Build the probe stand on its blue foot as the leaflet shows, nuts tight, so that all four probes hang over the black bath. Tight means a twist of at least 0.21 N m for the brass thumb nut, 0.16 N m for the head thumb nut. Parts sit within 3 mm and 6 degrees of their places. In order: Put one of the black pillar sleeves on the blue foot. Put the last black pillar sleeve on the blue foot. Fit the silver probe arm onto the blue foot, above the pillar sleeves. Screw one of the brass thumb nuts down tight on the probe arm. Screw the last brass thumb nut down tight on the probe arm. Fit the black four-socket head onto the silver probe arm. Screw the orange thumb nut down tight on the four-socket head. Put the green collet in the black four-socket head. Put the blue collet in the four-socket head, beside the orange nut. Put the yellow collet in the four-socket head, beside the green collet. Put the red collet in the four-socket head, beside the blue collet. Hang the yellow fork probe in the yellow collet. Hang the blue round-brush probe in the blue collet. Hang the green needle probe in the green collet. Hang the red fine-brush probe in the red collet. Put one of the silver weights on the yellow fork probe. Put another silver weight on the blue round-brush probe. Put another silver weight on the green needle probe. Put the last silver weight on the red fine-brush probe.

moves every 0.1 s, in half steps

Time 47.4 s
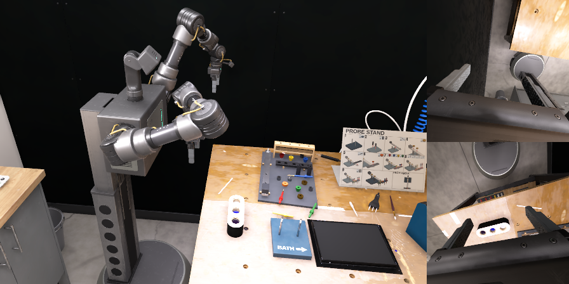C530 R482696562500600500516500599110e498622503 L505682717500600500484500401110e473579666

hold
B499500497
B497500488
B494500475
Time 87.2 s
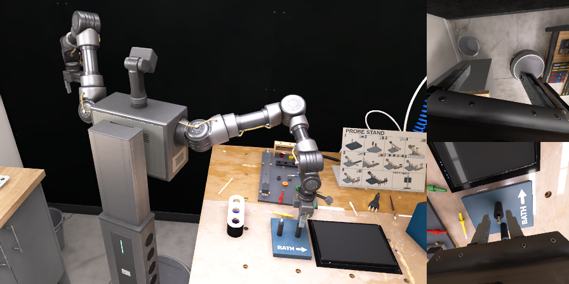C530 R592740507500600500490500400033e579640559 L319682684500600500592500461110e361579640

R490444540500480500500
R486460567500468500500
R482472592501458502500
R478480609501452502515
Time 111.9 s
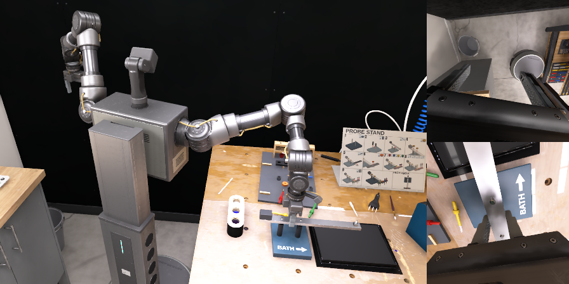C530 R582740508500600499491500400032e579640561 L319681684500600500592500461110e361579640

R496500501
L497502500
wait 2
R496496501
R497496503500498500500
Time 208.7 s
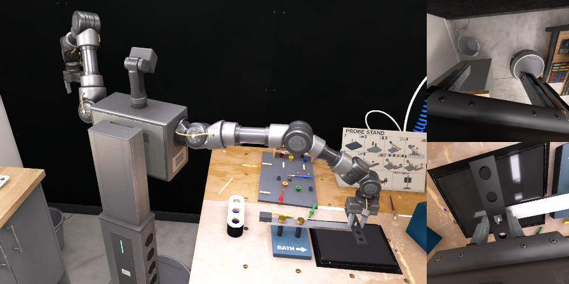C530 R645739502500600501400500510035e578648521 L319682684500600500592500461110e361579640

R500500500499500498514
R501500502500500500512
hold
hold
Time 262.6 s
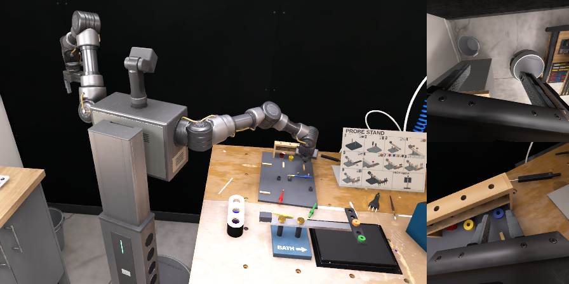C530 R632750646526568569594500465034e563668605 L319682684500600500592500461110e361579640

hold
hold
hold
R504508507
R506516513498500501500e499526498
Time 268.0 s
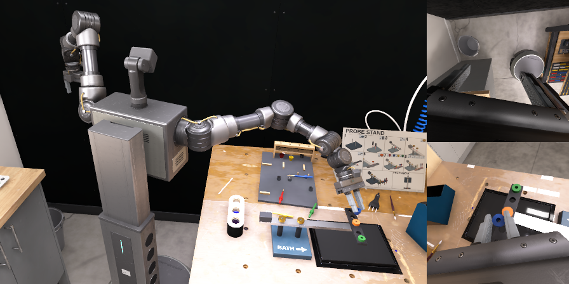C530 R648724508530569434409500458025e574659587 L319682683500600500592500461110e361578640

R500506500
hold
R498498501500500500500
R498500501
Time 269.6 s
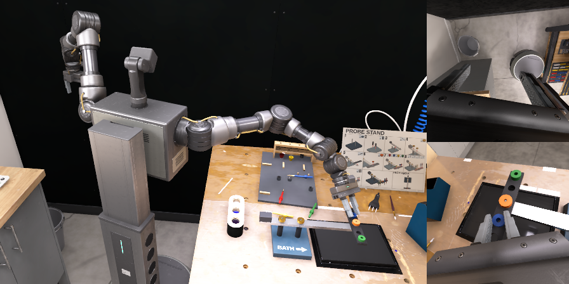C530 R647733511530568433409500459025e573665589 L319682684500600500592500461110e361578640

hold
hold
R500500500500500500514
R500500500500500500512
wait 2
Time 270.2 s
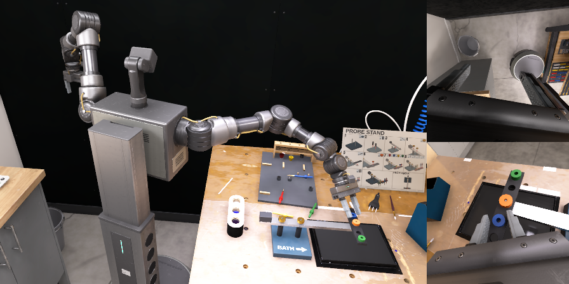C530 R647733511530568433409500459037e573665589 L319682684500600500592500461110e361578640

hold
hold
R498490501500500500505
R498474504
R494474524504490507500
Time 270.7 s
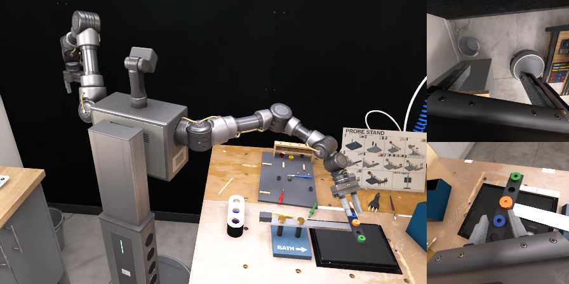C530 R646730512530569434409499458042e573663589 L319682684500600500592500461110e361578640

R486490551508476519500
R480506578512464529500
R475514600516456537500
R475518609518450537500
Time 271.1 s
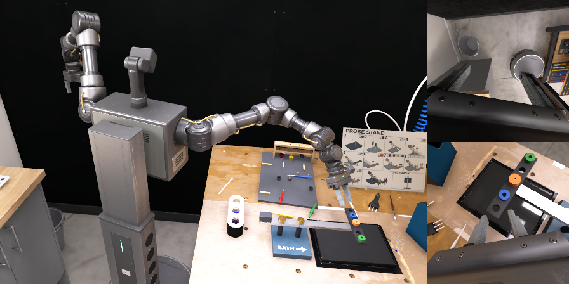C530 R643731526530579447422488438042e570657595 L319682684500600500592500461110e361578640

R471520614519444534500
R470520613520442530500
R470518613521442527500
R472516611520440523500
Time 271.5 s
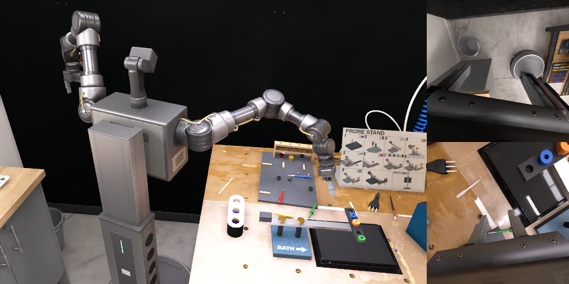C530 R637735550528591471458485411042e566651600 L319682684500600500592500461110e361578640

R471518614521438519500
R471518614523438515500
R471516614522438510500
R471514614521438506500
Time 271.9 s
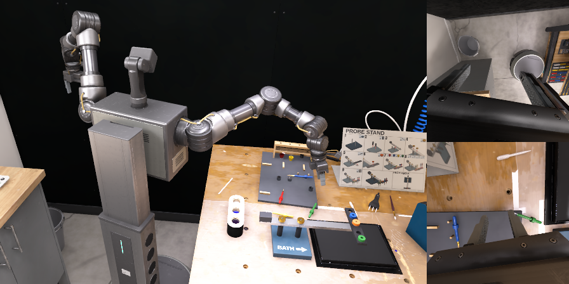C530 R630739577525597500508498400042e563649604 L319682684500600500592500461110e361578640

R471514614523436502500
R472514611524438498500
R473514613525438495500
R471514614525438489500
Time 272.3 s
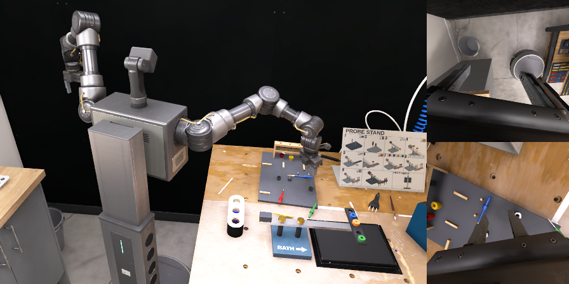C530 R625741598522595524547511412042e561650607 L319682684500600500592500461110e361578640

R472512611525440486500e494510508
R471512614526440481500
R471510614527442477500
R470510610528446474500
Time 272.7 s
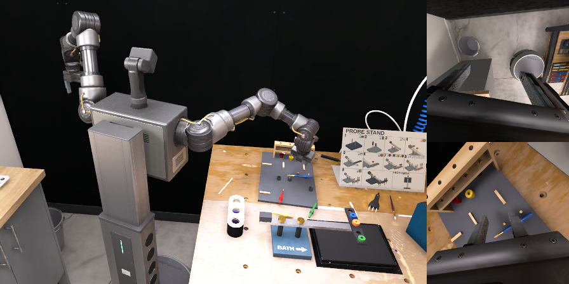C530 R619744622518585549581515443042e559654609 L319682684500600500592500461110e361579640

R470510610528448471500
R474510602526452469500
R478510588523460472500
R485516566517472480500
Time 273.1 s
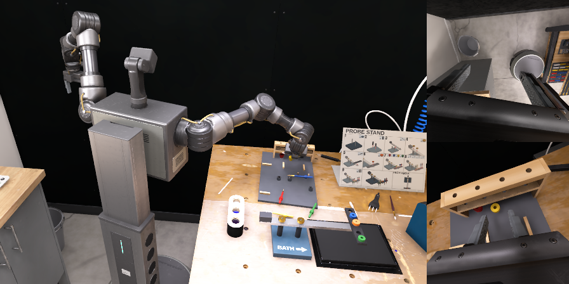C530 R613746645514570570598502479042e557661612 L319682684500600500592500461110e361579640

R495526541509486489500
R500526518
hold
R500502500
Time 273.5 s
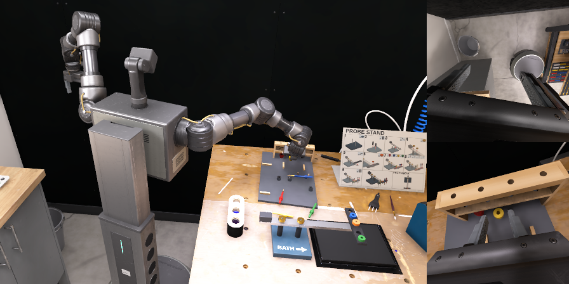C530 R613750649513568572598500483042e557666612 L319682684500600500592500461110e361579640

hold
hold
hold
R501510507
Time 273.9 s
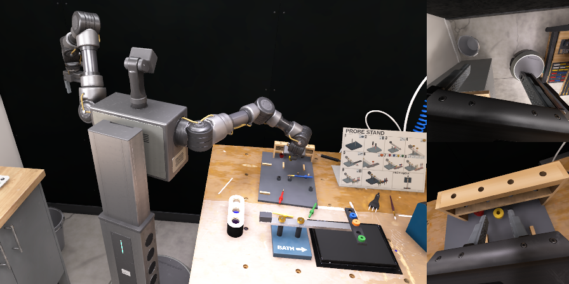C530 R613750649513568572598500482042e557666612 L319682684500600500592500461110e361579640

R503518516
R504524520
R504522520498502501500
R503520519
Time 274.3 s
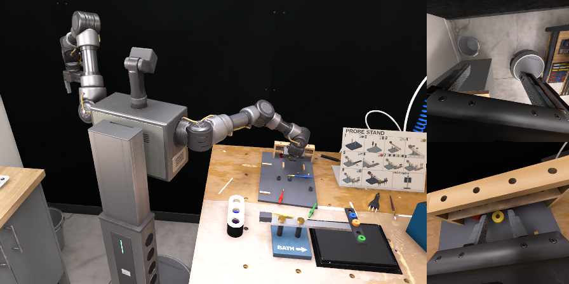C530 R614755653513568572598500482042e557669612 L319682684500600500592500461110e361579640

R503516519
hold
hold
hold
R500500500502500499480
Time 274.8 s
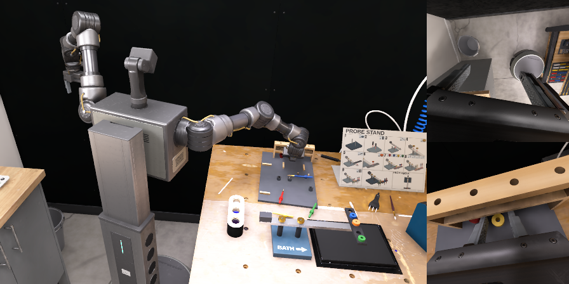C530 R614756655513568572598500482042e557671612 L319682684500600500592500461110e361579640

hold
hold
hold
R499498498
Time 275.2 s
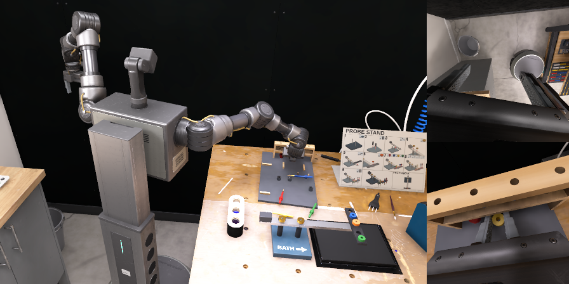C530 R614757655513568572598500482024e557671612 L319682684500600500592500461110e361579640

R497490490
R496480480
R495470470
R494466466
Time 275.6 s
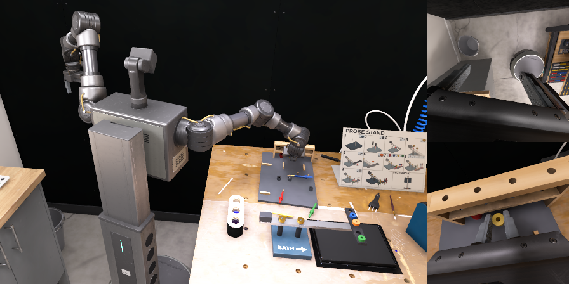C530 R613753652514568572598500481024e557668612 L319682684500600500592500461110e361579640

R494470468
R495478475
R498488486
R500496494
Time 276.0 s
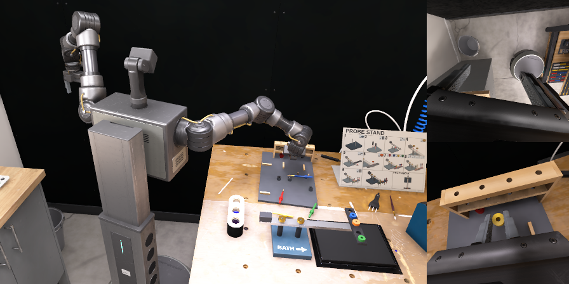C530 R612748647514568572598500481024e557664612 L319682684500600500592500461110e361579640

hold
hold
R503492485495504504500
R507484468492510509500
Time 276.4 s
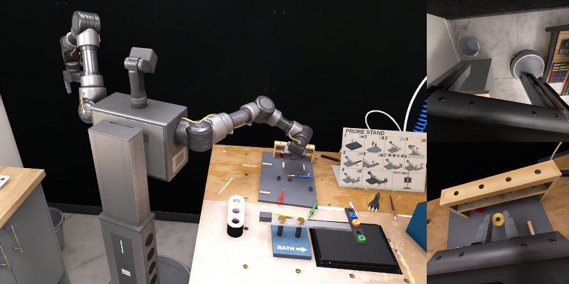C530 R612748645514569571598501481024e557664612 L319682684500600500592500461110e361579640

R513474444487520516500e513450484
R517464425484528521500e516438479
R520456406481536524500e515420471
R521454395478540527500e509420471
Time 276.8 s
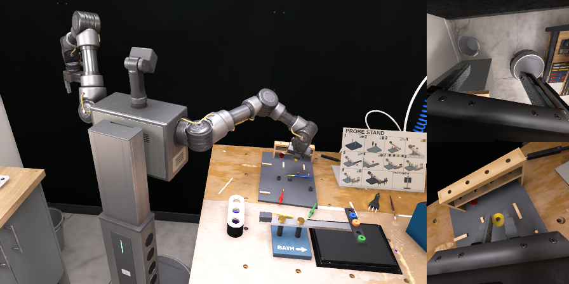C530 R616741630516578561592511462024e560652608 L319682684500600500592500461110e361579640

R521450392477544525500
R522450391477546522500
R525454391479546518500
R525460388477548517500
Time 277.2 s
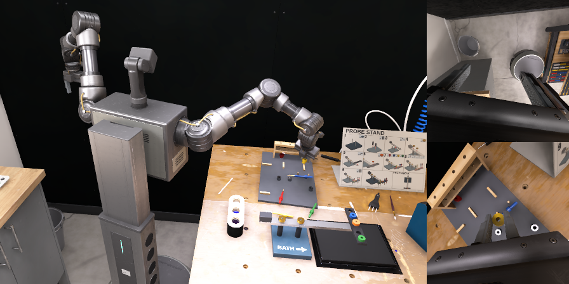C530 R620731608519589542572517433024e561639603 L319682684500600500592500461110e361579640

R526470383477552517500
R526482380478556514500
R528492379478556508500
R528498379478558505500
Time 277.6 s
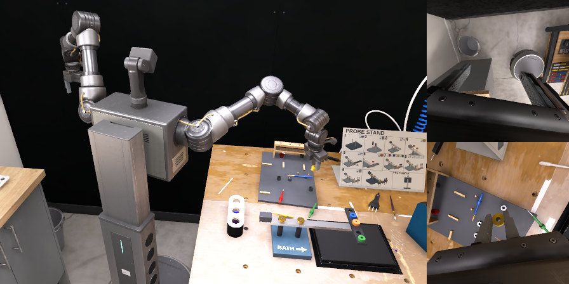C530 R625726583522595520539510408024e563636599 L319682683500600500592500461110e361579640

R526500380479558503500
R526500377479558500500
R526500377478558495500
R525500376478558493500
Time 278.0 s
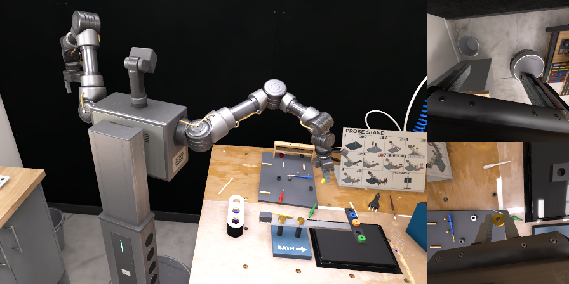C530 R630726561525597499503498400024e566638594 L319682684500600500592500461110e361579640

R526498380480556489500
R526496377481556484500
R526496380482554482500e519520473
R526494380482554479500
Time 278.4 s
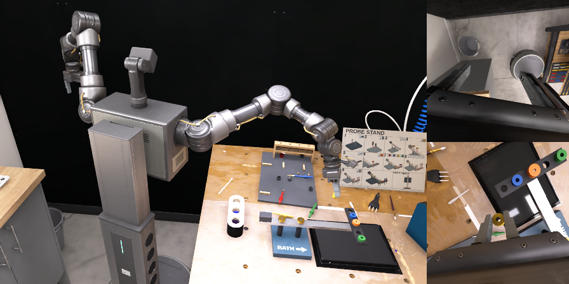C530 R636726532528592471457485411024e571643589 L319682684500600500592500461110e361579640

R525492381481552474500
R525490378481552472500
R525490381481550469500
R526490383483546467500
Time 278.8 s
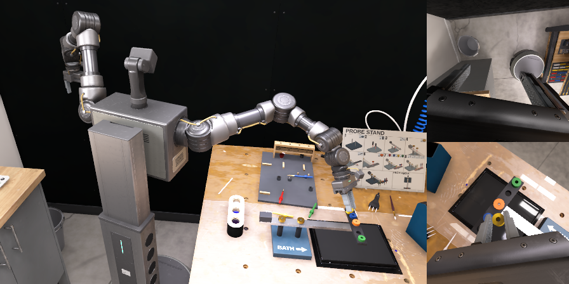C530 R641724507529581449424487436024e575649582 L319682684500600500592500461110e361579640

R524492393484540466500
R520494409487534469500
R513506441490522479500
R506516471494510490500
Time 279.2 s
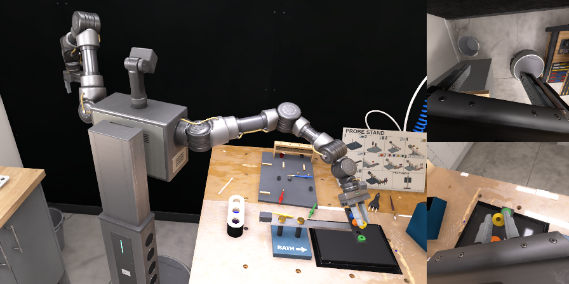C530 R645723488530570435410499457024e579655574 L319682683500600500592500461110e361579640

R502514493
R499506498499500498500
hold
R500500500
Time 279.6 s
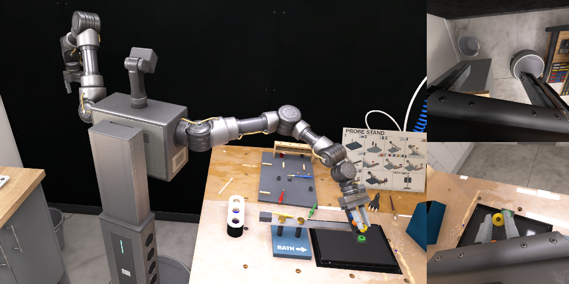C530 R645725487530568434409500458024e579658573 L319682684500600500592500461110e361579640

R501500502
R498504507
R495510512
R495510515
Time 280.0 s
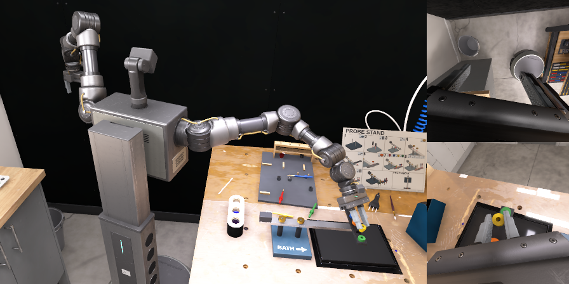C530 R645727488530568434409500458024e579658574 L319682684500600500592500461110e361579640

R495510515500502500500
R497512508
R500516503
R500518500
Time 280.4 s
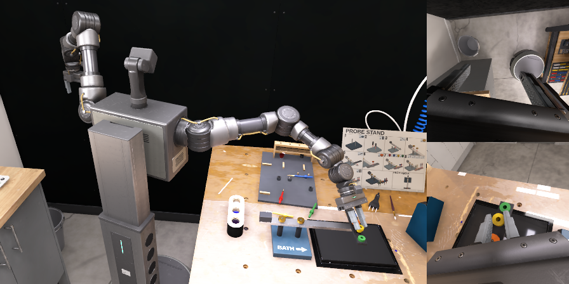C530 R644729490530568433409500459024e578660576 L319682684500600500592500461110e361579640

R500518500
R500518500
R500518500
hold
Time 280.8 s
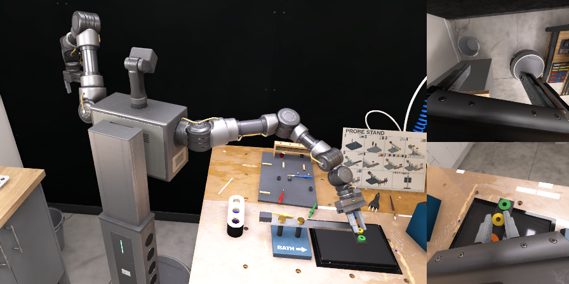C530 R644733490530568433409500459024e579662575 L319682684500600500592500461110e361579640

hold
hold
R498500501500500500513
hold
R500500500
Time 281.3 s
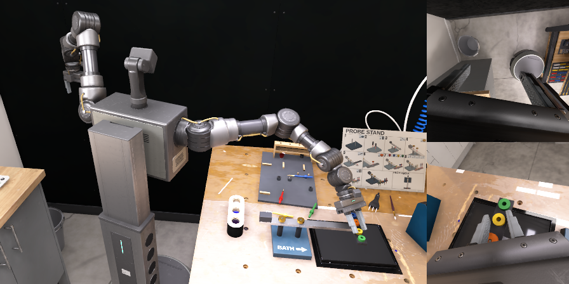C530 R644733490530568433409500459034e579663575 L319682684500600500592500461110e361579640

hold
R500490500
R498472504500498500500
R492464525505490506500
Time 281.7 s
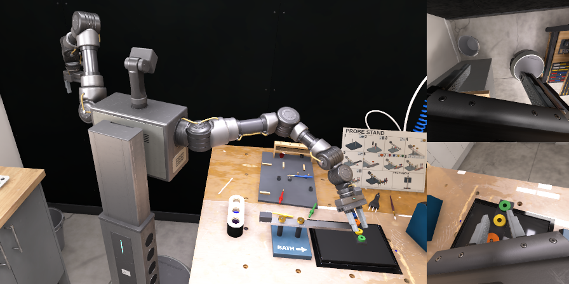C530 R644730490530569434409500458037e578661576 L319682683500600500592500461110e361579640

R484468558511478519500
R475474587516468528505
R469480608520458530500
R468488617522452529500
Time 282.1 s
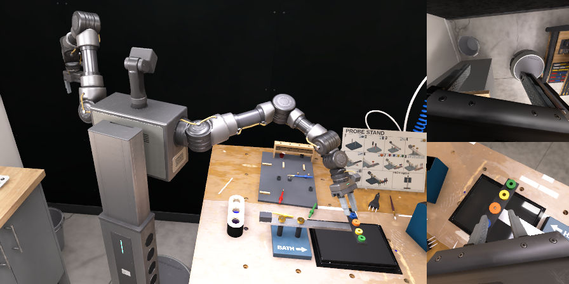C530 R639725510531582451424490435042e575649583 L319682684500600500592500461110e361579640

R468494620522448529500
R467500621523446527500
R467502624525444523500
R467504624523444517500
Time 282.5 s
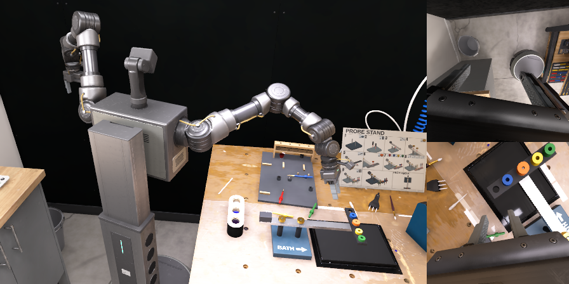C530 R632725535530593478457493410042e569640590 L319682684500600500592500461110e361579640

R465502625525442513500
R465502625525440510500
R467500624525440505500e484468509
R467502624525442502500e484472509
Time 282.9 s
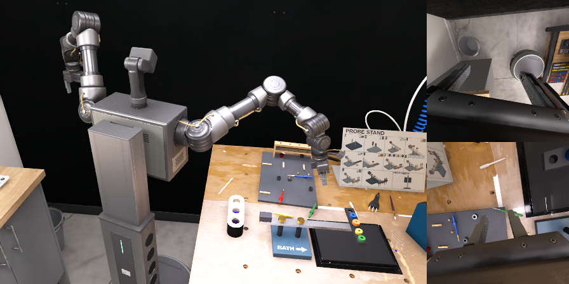C530 R626725558529596503493505400042e565634594 L319682684500600500592500461110e361579640

R467500624524442498500
R467498624526442493500
R465496625528442489500
R465496625527444485500e492490507
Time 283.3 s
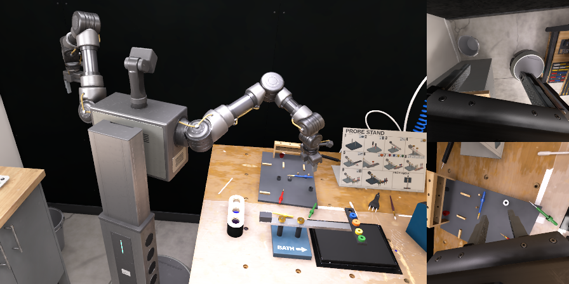C530 R618724587525590535539523411042e562630596 L319682684500600500592500461110e361579640

R465498622526446481500e495480494
R465496622527446477500e498484491
R465494619528448474500e504492489
R467496618529452470500e508500488
